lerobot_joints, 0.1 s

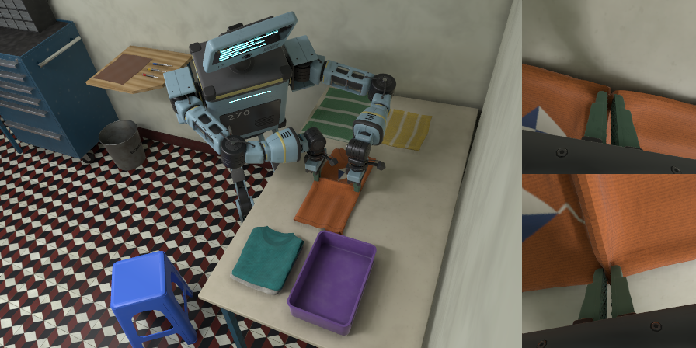R joints 101 -17 -96 73 -102 84 -135, 378 182 822, -1 1 -100, 73 -69 -2, 7. L joints 98 54 -87 101 -102 83 94, 495 305 822, -2 1 -100, 73 -68 -2, 7. Torso joints 414. Base. Camera 1560 -218 2118, -70 10 -70, 27 95 -13
{"right_j1.pos": 101.4, "right_j2.pos": -16.9, "right_j3.pos": -96.0, "right_j4.pos": 73.4, "right_j5.pos": -102.0, "right_j6.pos": 83.8, "right_j7.pos": -135.0, "right_grip.pos": 6, "left_j1.pos": 98.4, "left_j2.pos": 54.1, "left_j3.pos": -86.6, "left_j4.pos": 100.7, "left_j5.pos": -101.8, "left_j6.pos": 82.7, "left_j7.pos": 94.1, "left_grip.pos": 6, "t1.pos": 413.9, "forward.pos": 0.0, "left.pos": 0.0, "turn_left.pos": 0.0}

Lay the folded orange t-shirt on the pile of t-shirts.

{"right_j1.pos": 103.5, "right_j2.pos": -15.7, "right_j3.pos": -93.2, "right_j4.pos": 75.7, "right_j5.pos": -99.7, "right_j6.pos": 85.5, "right_j7.pos": -134.7, "right_grip.pos": 5, "left_j1.pos": 101.1, "left_j2.pos": 53.8, "left_j3.pos": -85.4, "left_j4.pos": 101.2, "left_j5.pos": -99.6, "left_j6.pos": 87.4, "left_j7.pos": 94.5, "left_grip.pos": 5, "t1.pos": 414.1, "forward.pos": 0.0, "left.pos": 0.0, "turn_left.pos": 0.0}
